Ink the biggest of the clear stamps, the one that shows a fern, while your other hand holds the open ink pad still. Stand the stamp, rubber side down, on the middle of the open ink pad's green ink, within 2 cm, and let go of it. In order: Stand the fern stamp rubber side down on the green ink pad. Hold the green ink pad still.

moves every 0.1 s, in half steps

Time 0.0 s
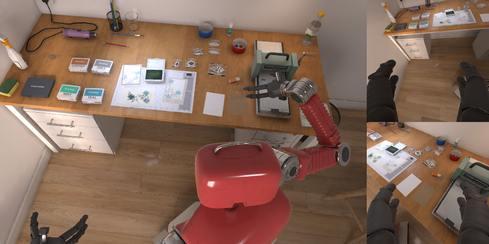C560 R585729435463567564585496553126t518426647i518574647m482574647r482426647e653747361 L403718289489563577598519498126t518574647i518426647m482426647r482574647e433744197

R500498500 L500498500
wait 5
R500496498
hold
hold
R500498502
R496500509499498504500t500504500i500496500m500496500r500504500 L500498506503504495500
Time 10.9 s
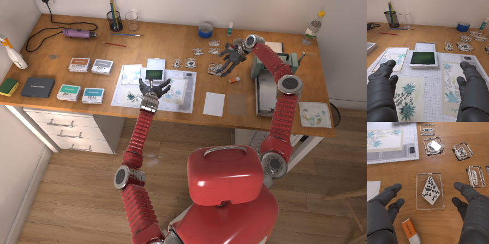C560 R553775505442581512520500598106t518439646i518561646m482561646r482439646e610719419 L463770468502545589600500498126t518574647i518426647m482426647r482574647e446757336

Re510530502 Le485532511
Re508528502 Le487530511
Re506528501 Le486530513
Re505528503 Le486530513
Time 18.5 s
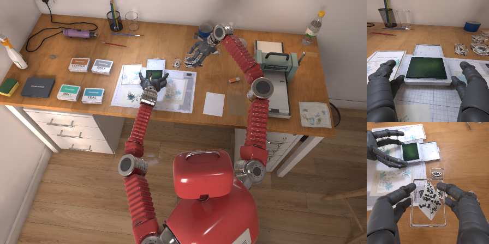C560 R510760505442581510518501598041t518469646i518526646m482542647r482458647e585734430 L460782488502541591600500498126t518574647i518426647m482442647r482559647e446771354

R387484497502502500500
R387488497
R388494495500502500500
R388500495500504500500
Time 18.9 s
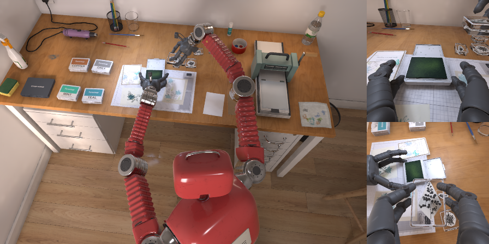C560 R487759505443581511520501598041t518469646i518526646m482542647r482458647e565732431 L460782488502541591600500498126t518574647i518426647m482442647r482559647e446771354

R391508491
R391516489502502500500
R404526486
R422534483
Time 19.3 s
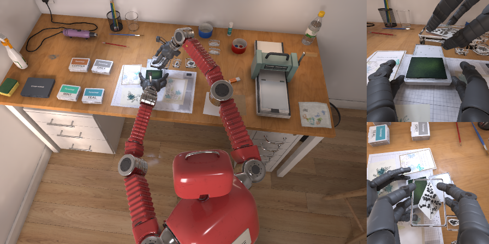C560 R465764502443581512521500598041t518469646i518526646m482542647r482458647e542735427 L459782488502541591600500498126t518574647i518426647m482442647r482559647e446771354

R445540482
R459540482
R477538484
R487530484
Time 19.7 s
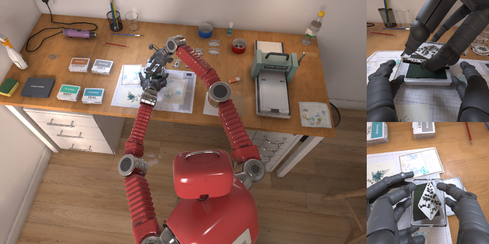C560 R457773499443581512521500598041t518469646i518526646m482542647r482458647e541739428 L460782488502541591600500498126t518574647i518426647m482442647r482559647e446771354

R495524486
R499516489
R500512492
R501506494e508498502
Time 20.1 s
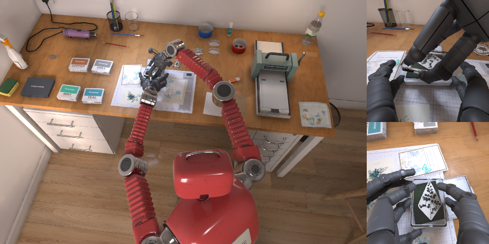C560 R457777497443581513521500598041t518469646i518526646m482542647r482459647e545740429 L460782488502541591600500498126t518574647i518426647m482442647r482559647e446771354

R501502494e504496501
R501500496
hold
R500500498
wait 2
Rt500498500i500502500m500493500r500506500
Rt500492500i500511501m500498500r500501500
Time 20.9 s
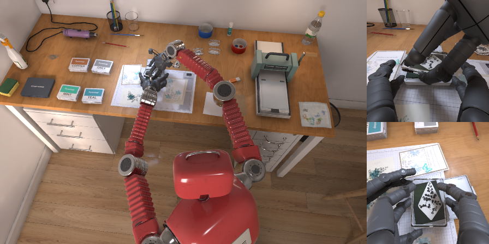C560 R457777497443581512521500598041t518468646i518526646m482543646r482459647e546740430 L460782488502541591600500498126t518574647i518426647m482442647r482559647e446771354

Rt500484500i500520501m500505500r500494500
Rt500484500i500521501m500507500r500491500
Ri500515500m500507500r500491500
Rm500504500r500495500
